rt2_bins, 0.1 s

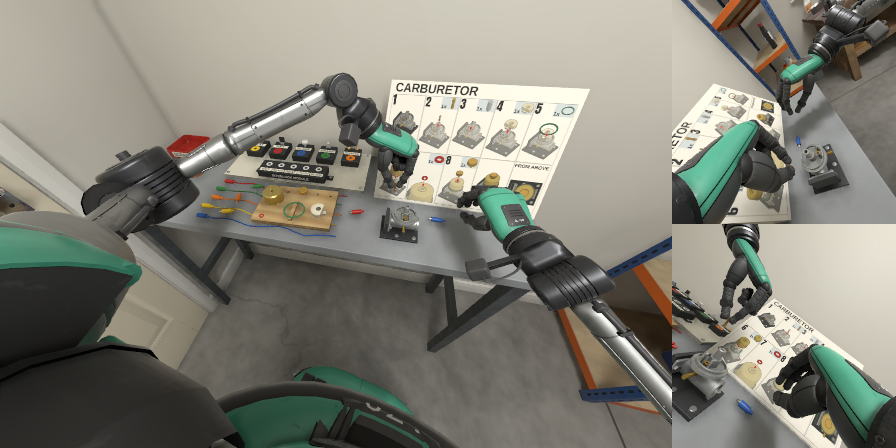R 523 -97 105, 60 27 -75, 68 32 66, 8, tips 15 35 124, 21 58 125, 4 58 125, -12 59 122, -28 61 110. L 523 57 140, 4 -11 -99, -31 94 -12, 0, tips 15 -37 124, 17 -54 125, 6 -44 67, -10 -41 59, -21 -40 54. Base. Head 21 45. Camera 114 30 467, 59 26 -77, 36 -93 -3

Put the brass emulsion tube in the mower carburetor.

0 128 128 128 128 128 128 234 128 128 128 128 128 128 128 128 128 128 128 128 128 128 128 127 122 123 128 128 128 255 128 128 128 128 128 128 128 128 128 128 128 128 128 128 128 128 128 128 128 128
